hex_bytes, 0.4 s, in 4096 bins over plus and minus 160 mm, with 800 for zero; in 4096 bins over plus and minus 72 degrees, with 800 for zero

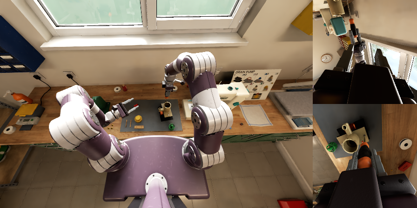R 84 634 482, -1 100 2, -3 -2 100, 30. L -153 626 381, 79 7 61, -56 -35 75, 54. Base. Camera 889, 0 86 52, 100 0 0

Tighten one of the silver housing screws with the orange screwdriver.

80F7C78028077F8DADFED8008008008008008006C5800800800
